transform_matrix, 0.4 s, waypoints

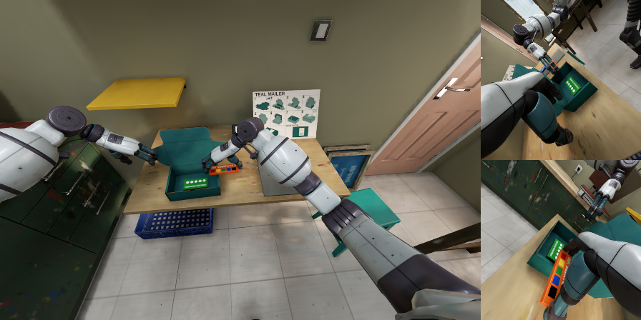R 658 38 912, 14 2 -99, -6 100 1, 119, tips 21 -21 147, 30 136 150, 6 135 152. L 664 387 985, 25 0 -97, 3 100 1, 80, tips 21 -8 153, 30 -108 155, 6 -108 155. Base. Head -4 47. Camera 169 -6 1489, 68 -5 -73, -7 -100 0
right matrix: -0.989 -0.058 0.139 0.658 -0.056 0.998 0.020 0.038 -0.140 0.012 -0.990 0.912; gripper: 0.119; thumb: 0.021 -0.021 0.147; index: 0.030 0.136 0.150; middle: 0.006 0.135 0.152
left matrix: -0.968 0.033 0.247 0.664 0.034 0.999 0.001 0.387 -0.247 0.009 -0.969 0.985; gripper: 0.080; thumb: 0.021 -0.008 0.153; index: 0.030 -0.108 0.155; middle: 0.006 -0.108 0.155
base: 0.000 0.000 0.000
head: -0.074 0.818

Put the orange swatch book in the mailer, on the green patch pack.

right matrix: -0.988 -0.073 0.137 0.650 -0.070 0.997 0.024 0.138 -0.138 0.014 -0.990 0.907; thumb: 0.021 -0.017 0.148; index: 0.030 0.130 0.152; middle: 0.006 0.132 0.152
left matrix: -0.968 0.033 0.248 0.664 0.034 0.999 -0.001 0.387 -0.248 0.008 -0.969 0.985
